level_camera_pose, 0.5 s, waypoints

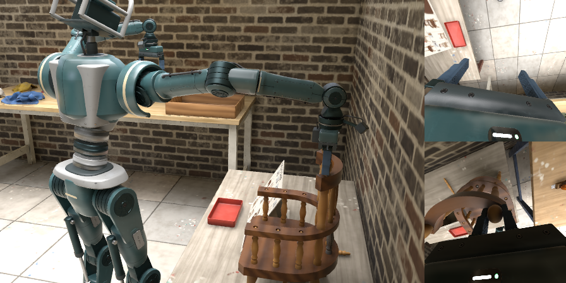R 322 437 1060, 0 100 0, -33 0 -95, 29. L -282 298 1895, 0 100 0, -83 0 56, 110. Base. Camera 965, 0 32 95, 100 0 0
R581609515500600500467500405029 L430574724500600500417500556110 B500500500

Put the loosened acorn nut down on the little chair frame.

R581609515500600500577500437000
